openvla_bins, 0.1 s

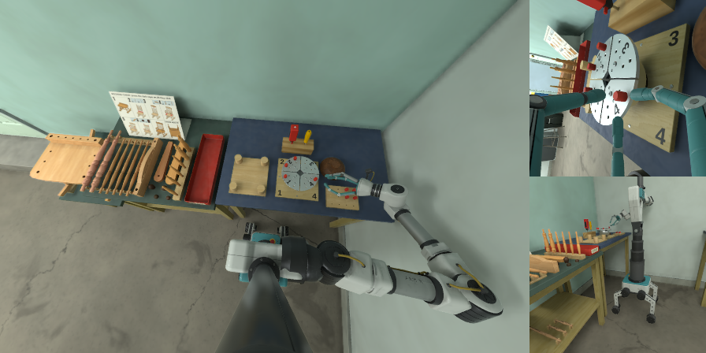R 326 15 914, -78 -21 59, 33 66 67, 37, tips 0 -25 199, 22 13 200, -21 12 199. Base. Camera 1851, -1 -36 -93

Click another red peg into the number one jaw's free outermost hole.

136 130 131 114 140 132 54 128 128 128 128 128 128 128 128 128 128 128 128
